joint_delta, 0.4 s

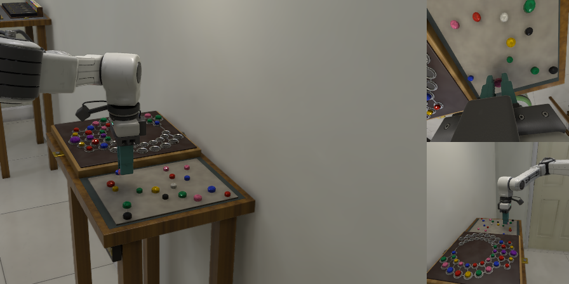R joints 86 95 -105 132 84 -75 67, 684 -214 54, 0 0 -100, -37 -93 0, 16. Torso joints 495. Base. Camera 107 -1163 600, 61 69 -40, 76 -65 4

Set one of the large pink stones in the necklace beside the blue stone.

R377493522499511480622484 T504 B500500500
